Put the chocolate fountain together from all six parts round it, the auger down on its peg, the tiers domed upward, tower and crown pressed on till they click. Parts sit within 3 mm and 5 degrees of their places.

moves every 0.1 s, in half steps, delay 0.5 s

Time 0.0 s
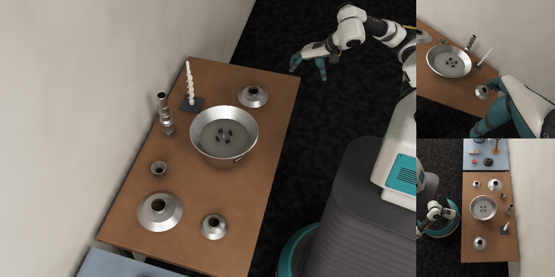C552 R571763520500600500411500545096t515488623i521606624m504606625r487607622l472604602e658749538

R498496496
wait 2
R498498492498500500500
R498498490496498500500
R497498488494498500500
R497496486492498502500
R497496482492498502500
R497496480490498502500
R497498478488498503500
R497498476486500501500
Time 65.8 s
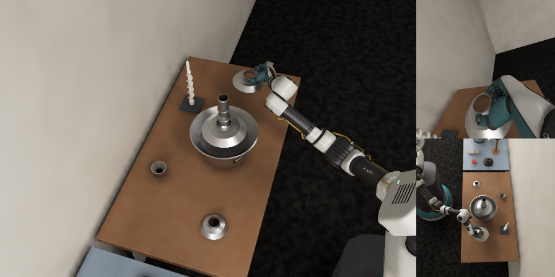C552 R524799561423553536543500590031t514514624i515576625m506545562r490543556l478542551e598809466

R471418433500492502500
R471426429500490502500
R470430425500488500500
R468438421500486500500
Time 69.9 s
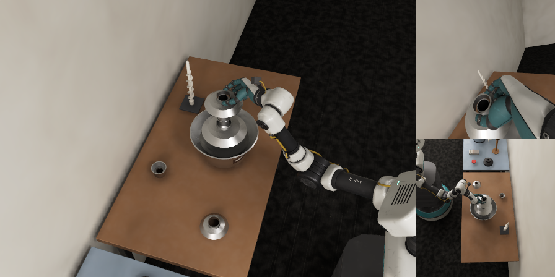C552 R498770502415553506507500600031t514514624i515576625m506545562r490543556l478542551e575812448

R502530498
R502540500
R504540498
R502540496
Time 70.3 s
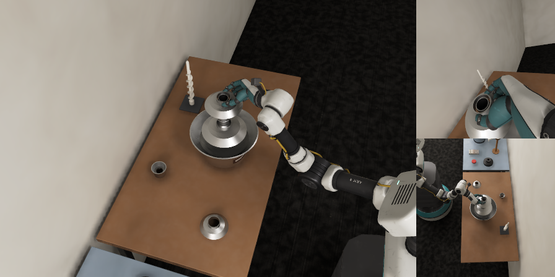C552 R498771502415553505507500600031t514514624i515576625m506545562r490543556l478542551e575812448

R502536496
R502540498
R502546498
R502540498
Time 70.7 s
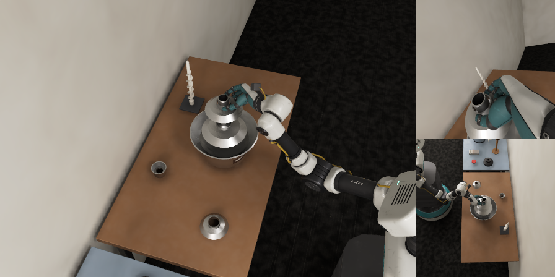C552 R499779502415553506507500600031t514514624i515576625m506545562r490543556l478542551e580818448

R502524498t501514498i501486498
R502508498t501505500i501495500
Rt500499500i500501500
Rt500497500i500503500
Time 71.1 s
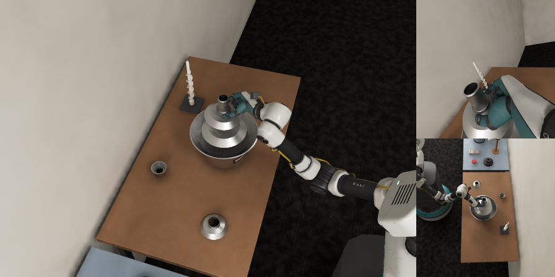C552 R499789502415553505507500600031t515514624i515576625m506545562r490543556l478542551e585824447

Rt500495500i500505500
Rt500495500i500507500m500499505r500498503l500499501
Rt500498500i500505500m500498507l501498505
Rm500499508r500498507l500499504
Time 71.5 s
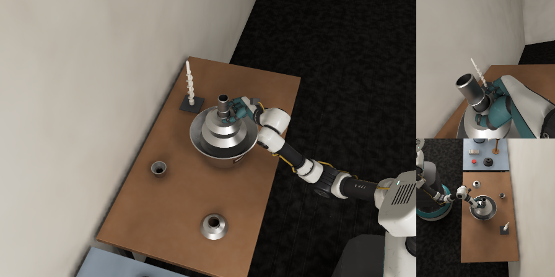C552 R499793502415553506507500600033t515513625i515577626m506545562r490543556l478542551e587826447

Rm500499507r500500504l500499503
Rm500500505r500499503l500500502
Rr500500502
Rr500500502l501500502
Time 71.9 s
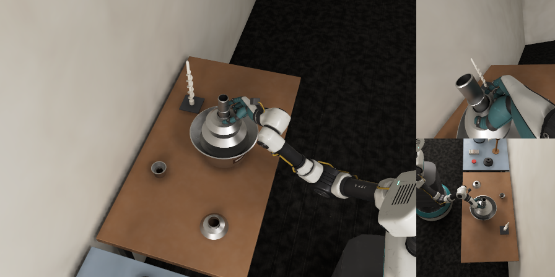C552 R499793502415553506507500600040t514509625i515583626m506544566r490542558l478541553e587826447

Rm500500501r500500502
R504496496r500500502l500500502
R524488495
R548480496r500500502
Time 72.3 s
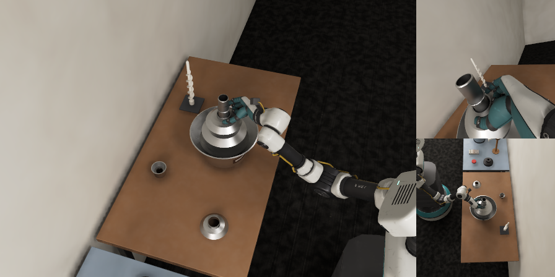C552 R499793502415553506507500600039t514509624i515584626m506543574r490541563l478540557e587825447

R560476495502496500500
R560476489500492500500l501499501
R551474470500484500500
R542474446500476498500
R528480421500470498500
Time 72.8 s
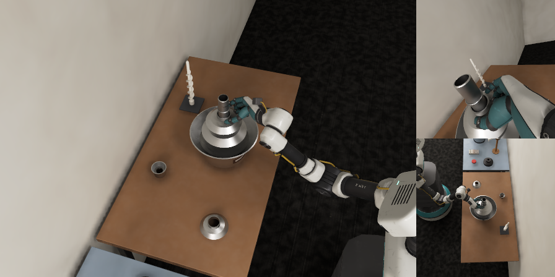C552 R503791502415553506507500600039t514509624i515584626m506543574r490541565l478540559e592826450

R518486405500470498500
R507498398500470498500
R497510398500470498500
R487524402500468498500
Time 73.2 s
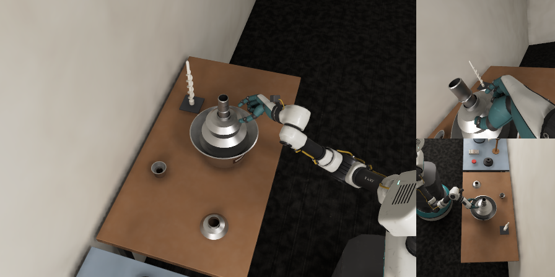C552 R515787495415553497496500600039t514509624i515584626m506543574r490541567l479539560e609822461

R480532407502466498500
R474544413502466498500
R470554421500466498500
R467564429500464498500
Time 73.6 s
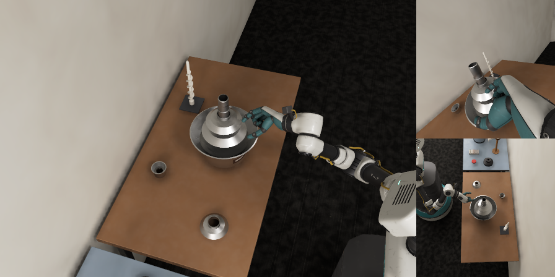C552 R517787474419554478474500597039t514509624i515584625m506543574r490541567l479539560e614824461

R463568438500464500500
R461574446500466500500
R458578452502466500500
R458580456502464498500
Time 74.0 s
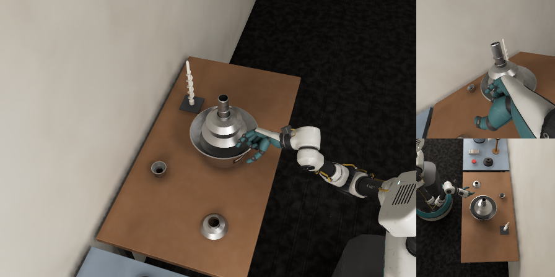C552 R511797455428556459451500587039t514509624i515584625m506543574r490541567l479539560e608835447

R458578460502466498500
R464562468502472500500
R471548471500476500500
R479530477500484500500
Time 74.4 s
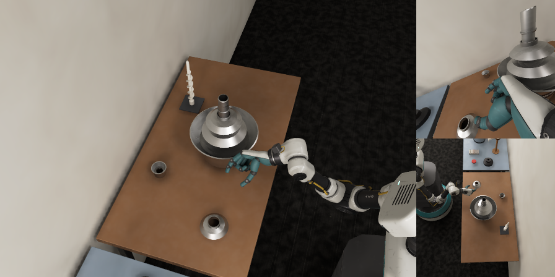C552 R503814442441556442430500571039t514509624i515584625m506543574r490541567l479539560e607842436

R487516483502490500500
R496504490
hold
hold
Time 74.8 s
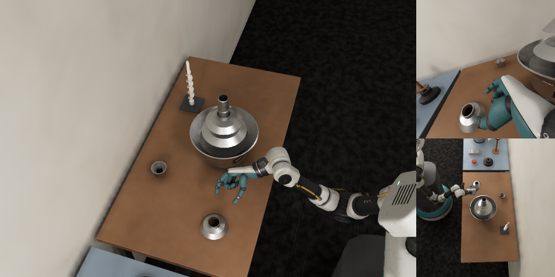C552 R496829434456557431415500553039t514509624i515584625m506543574r490541567l479539560e603844430

hold
hold
R493508482
R485520469498500500500
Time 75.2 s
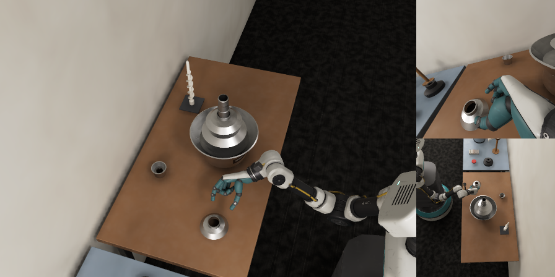C552 R494831432459558429413500550039t514509624i515584625m506543574r490541567l479539560e601844428

R480526463
R480524461
R482524463
R484522467t500504500i500495500
R487516473
R491508480
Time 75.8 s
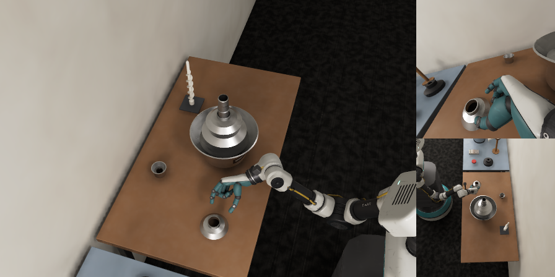C552 R492835428459557429413500550039t514509624i515584625m506543574r490541567l479539560e598846421

R495502488t500504500i500495500
Ri500495500
Rt500503500i500495500
Rt500504500i500494500
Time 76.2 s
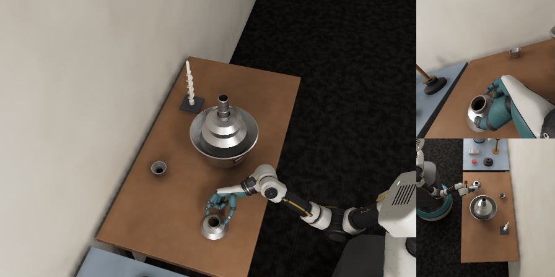C552 R487840421460557428413500549037t514511624i515582626m506543574r490541567l479539560e596847412

Rt500504500i500494500
Rt501500500i500499500
Rt501506499i501493499m500500499r500500499l500500499
Rt501513498i501487497m500500497r500500497l500500498
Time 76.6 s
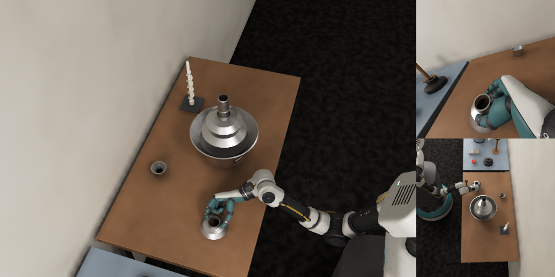C552 R486841419459557429413500550029t514515624i515576626m506543574r490541567l479539560e595847411

Rt501518497i502482496l501500497
Rm500500497r500500497
Rt502519497i503482496m500500497r500500497l501501497
Rm500500497r500500497
Rt502519496m500500497r500500497l500500498
Rm500500497r500500497l500500498
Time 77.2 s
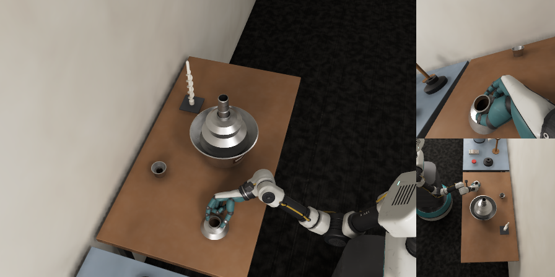C552 R486841419459557429413500550026t515517624i515572625m506543572r490541565l479539558e595847411

R502494498
R502476500500504500500m500500497r500501497l500501498
R502454504500510500500
R505426512502516500500
R509408522502520500500m500501498r499501498l500501499
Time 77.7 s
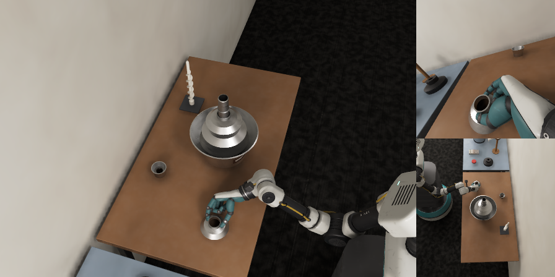C552 R486841419459557429413500550025t515518624i516572626m506543567r490540560l479539554e595847411

R509398530500522500500
R510398536500520500500
R508400542500518500500
R510400546500518500500
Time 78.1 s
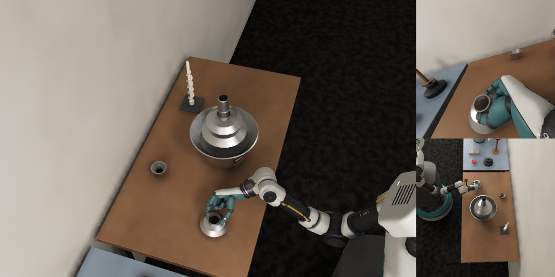C552 R487833421455557432417500556025t515518624i516572626m506543565r490541558l479540552e592846409

R510402548500518500500
R510406550500518500500
R511408554502518500500
R513410557502520500500
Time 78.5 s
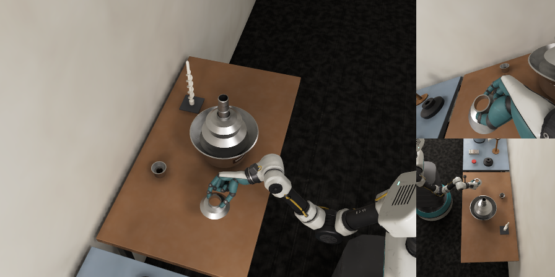C552 R488812429445557439426500568025t515518624i516572626m506544563r490542556l478541552e585841414

R513412563500520502500
R511418566500520502500
R513422569500520500500
R513424573500520500500
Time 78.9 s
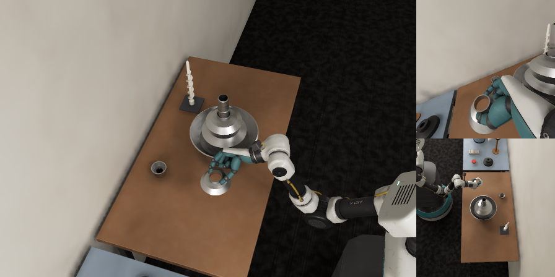C552 R490792441437557448436500577025t515518624i516572626m506544563r490542556l478541552e576831425

R514430577502522500500
R514436581502524500500
R514444585500524500500
R514454589500526500500
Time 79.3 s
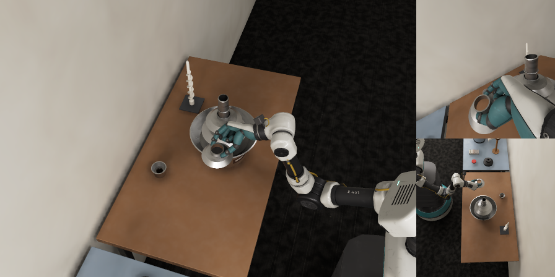C552 R492774457430557458449500586025t515518624i516572626m506544563r490542556l478541552e572819437

R516464595502528500500
R516478595502530500500
R514496583500532502500
R511510568500532502500
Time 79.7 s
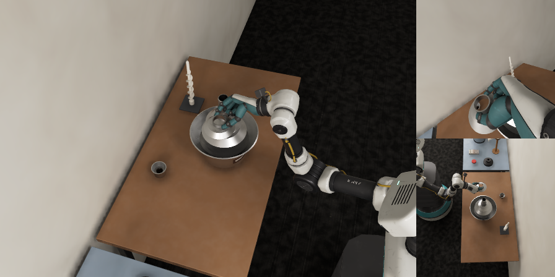C552 R495761476424557470464500593025t515518624i516572626m506544563r490542556l478541552e570806447

R506526540502522500500
R503536514502512500500
R502534500
R502524496
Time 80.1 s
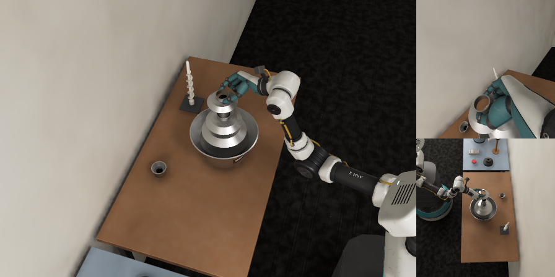C552 R498757497419557487485500599025t515518624i516572626m506544563r490542556l478541552e571800452

R502510496t503518496i501482495m500501499r500501499l500501499
hold
hold
hold
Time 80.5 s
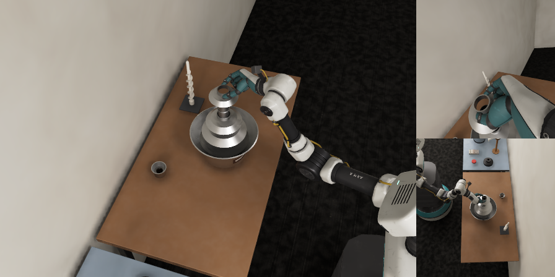C552 R498764503418557497496500600025t515518624i516572626m506544563r490542556l478541552e574805452

hold
R502496494
R502496490502500500500t500518497
R501498488
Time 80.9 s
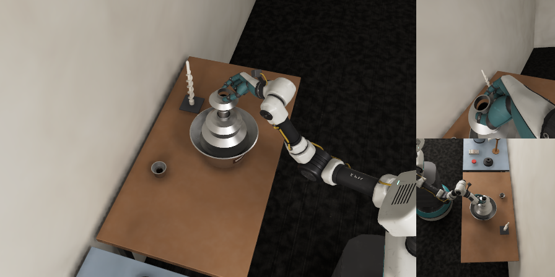C552 R498766503418557497496500600026t516518624i514572625m506545562r490543556l478542551e575806452

R502502492
R502504496
R502504498
R502504498
R502506498
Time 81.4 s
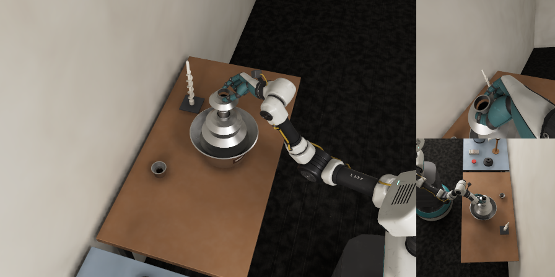C552 R498766502418557497496499600026t516518624i514572625m506545562r490543556l478542551e575807451

R502504498
R502496498500500500500
hold
hold
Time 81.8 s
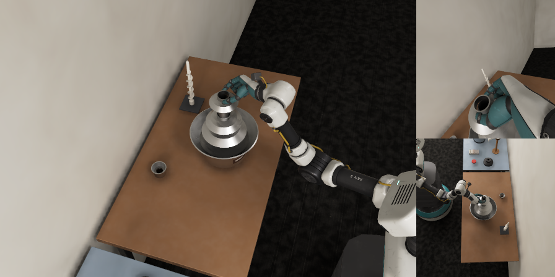C552 R498768501418558497496499600026t516517624i514572625m506545562r490543556l478542551e576808451

Rt500519497
hold
hold
R500488496498500500500
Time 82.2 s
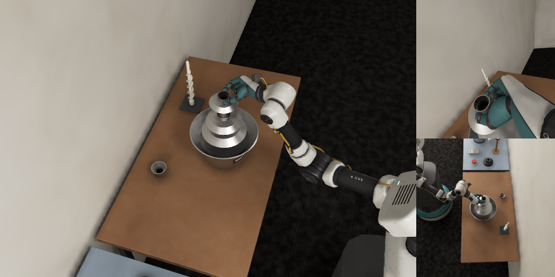C552 R498768502418557497496498600026t516517624i515571625m506545562r490543556l478542551e576809451

R500480496
R502482498498500500500
hold
hold
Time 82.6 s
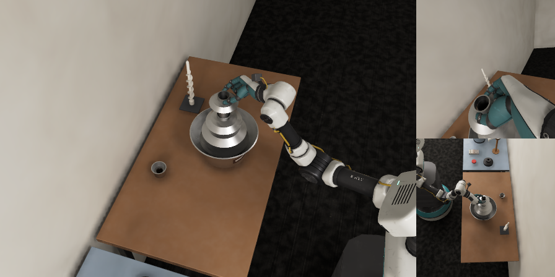C552 R499768502418557497496498600026t515517625i515571625m506545562r490543556l478542551e576809451

hold
hold
R502498498
R502502500502500502500
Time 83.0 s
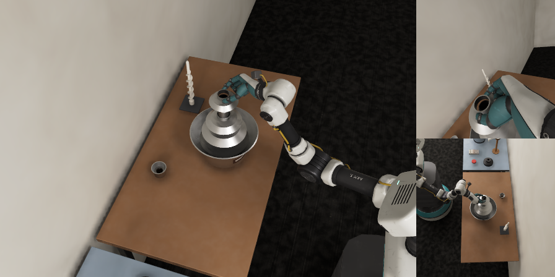C552 R498766502418557496496500600026t515517625i514571625m506545562r490543556l478542551e575807451

R502504502504500502500
R502504500
R502504498
R500506496
R500504496
hold
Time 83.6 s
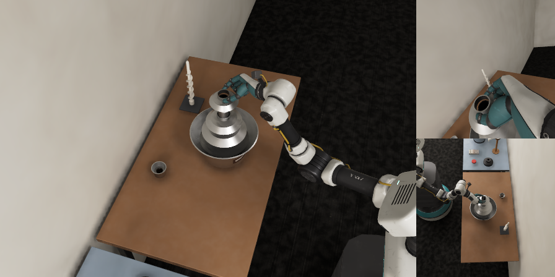C552 R498767502418557497496499600026t515517625i514571625m506545562r490543556l478542551e576808452

hold
Rt500519496
hold
R502504498
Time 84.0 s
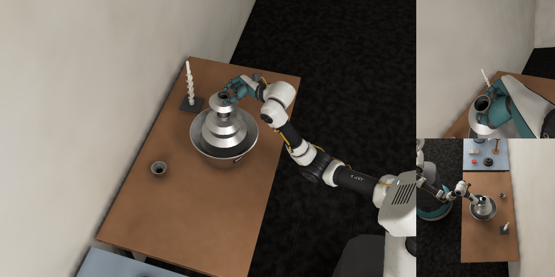C552 R498769502418557497496499600026t514517625i514571625m506545562r490543556l478542551e577809452

R504520498498500500500
R504534498496500500500
R504542498
R504538498
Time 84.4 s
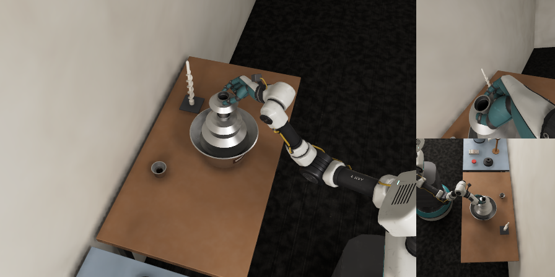C552 R498769502418557497496499600026t514517624i514572625m506545562r490543556l478542551e577809452

R504528498
R504516498t500509499i501491499
Rt499500500i500500501
Rt500498500i500502500
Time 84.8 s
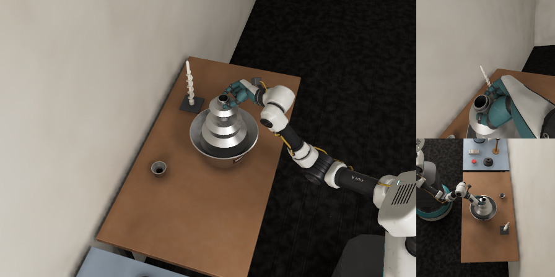C552 R498776502418557496496500600026t514518624i514572625m506545562r490543556l478542551e581814452

R502496498t500496500i500504500
Rt500495500i500507499m500499503r500499502l500499501
Rt501496500m500498507r500498506l501497503
Rt501499500i501503500m500498508r500499505l500499504
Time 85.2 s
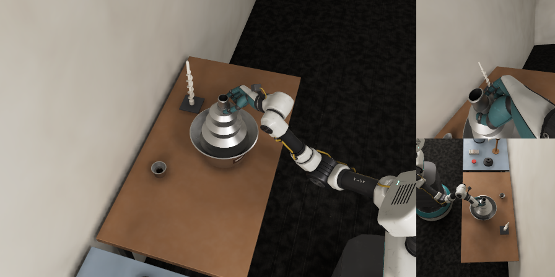C552 R498781502418556496496500600027t514517625i514573626m506545562r490543556l478542551e584817452

Rt501501500m500499507r500499503l501498504
Rm500500505r500499505l501499506
Rm500500504r500499505
Rt500501500
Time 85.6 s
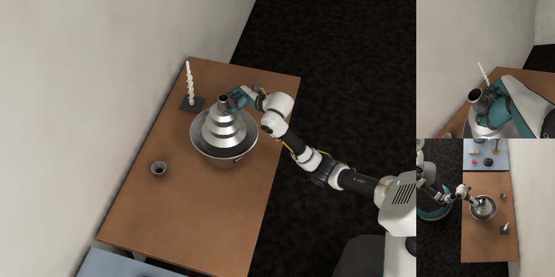C552 R499781502418557496496500600034t514512625i514579625m506544565r490541558l478541552e584817452

hold
Rr500500501
R514492499
R536484500
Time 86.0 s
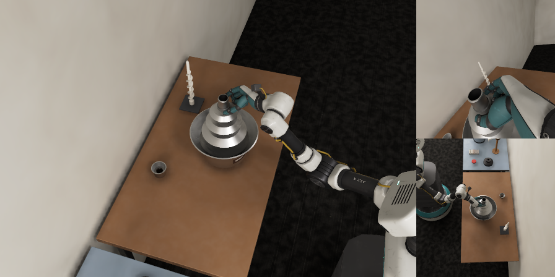C552 R499781502418557496496500600033t515513625i515580626m506543573r490540564l479539558e584817452

R554478499
R560474501
R553472516502498500500t500512500i500488500
R542468536502494500500
R529464559500494500500t500511500i500489500
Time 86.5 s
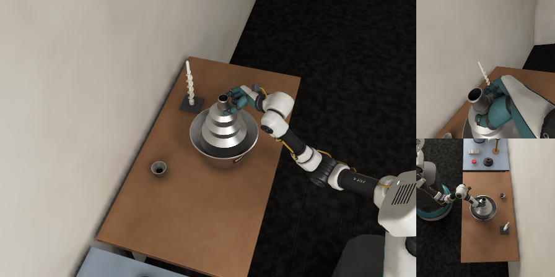C552 R500781502418557496496500600033t515514625i515580626m506543574r490540566l479539559e587817454

R518460577500494500500t500504499i500495499
R510458588t500503500i500498500
R506458590500496500500t500504499i500494499r500500499
R502462584t500501500i499500500r500501500
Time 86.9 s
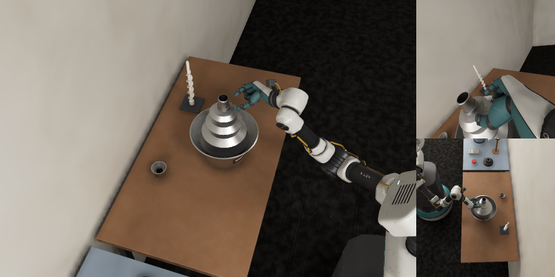C552 R512776505418557496495499600025t515519625i515574626m506543574r490540566l479539559e601812465

R499468570
R498476544502500502500i500503500r500500501
R499486516
hold
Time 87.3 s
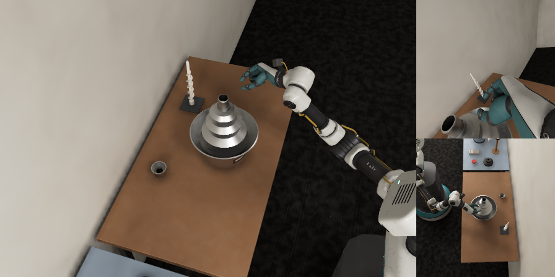C552 R515768523418557492491500600014t515526624i515567625m506543574r490540566l479539559e602801471

R502496496500500500500
hold
hold
B502496502
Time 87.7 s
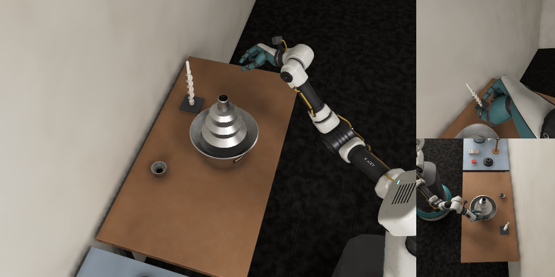C552 R515763536418556491489500599012t515527624i515566625m506543574r490540566l479539559e596794471

B506486508
B513472517
B519460524
B523453528
B524451529
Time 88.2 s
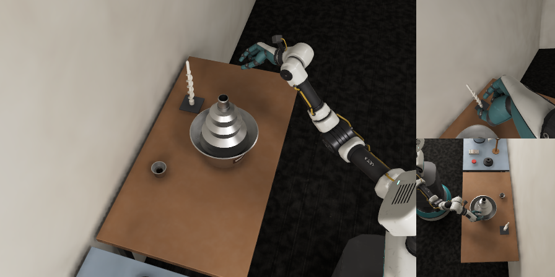C552 R515763536418556491489500599013t515527624i515567625m506543574r490540566l479539559e595794472

R502490492 B522454527
B517464522
B511477515
B505490507
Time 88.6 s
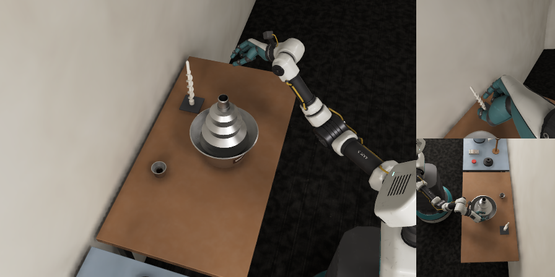C552 R503763544418556486484500599013t515527624i515567625m506543574r490540566l479539559e584794486

hold
hold
hold
hold
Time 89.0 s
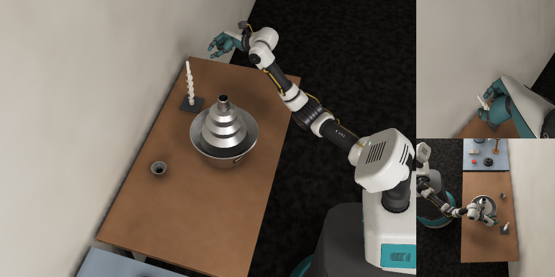C552 R484764554420556480476500597013t515527624i515567625m506543574r490540566l479539559e572794500

hold
hold
hold
hold
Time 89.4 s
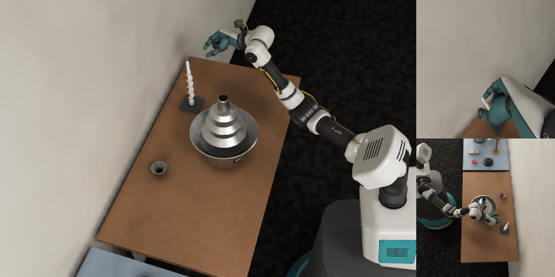C552 R483762553420556480476499597013t515527624i515567625m506543574r490540566l479539559e571794500

hold
R501518516500500502500
R500540536498500504500
R499562554498498504500
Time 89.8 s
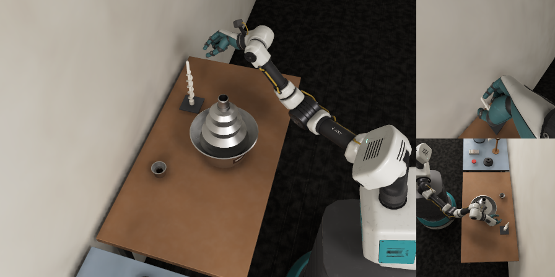C552 R483763554420556480475500597013t515527624i515567625m506543574r490540566l479539559e571794500

R493568558500494504500
R488562549500494504500
R484546533500496502500
R483530517500498502500
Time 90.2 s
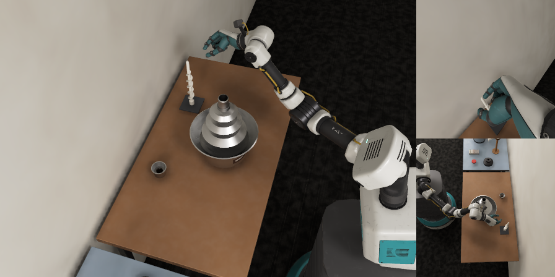C552 R483766556419556480475500597013t515527624i515567625m506543574r490540566l479539559e574795501

R484514505500498502500
R492504498
hold
hold
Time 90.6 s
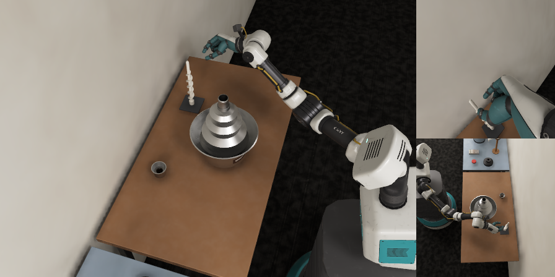C552 R481780568419553476472500596013t515527624i515567625m506543574r490540566l479539559e574794502

hold
hold
hold
hold
